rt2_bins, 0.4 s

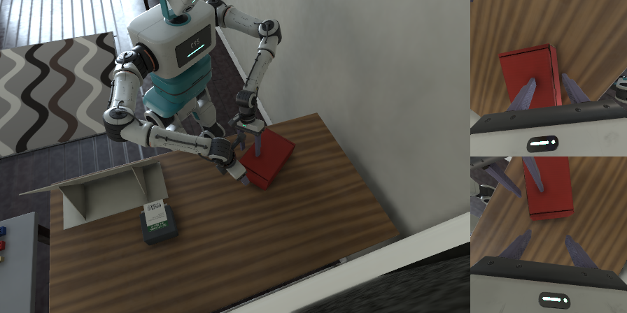R 559 -247 162, 8 31 -95, 97 -22 1, 90. L 512 -86 90, 27 -13 -96, -96 -5 -26, 70. Base. Camera 809 -642 1042, -30 43 -85, 80 61 3

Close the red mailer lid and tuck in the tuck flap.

0 128 127 128 128 128 128 76 128 128 121 128 128 128 116 128 128 128
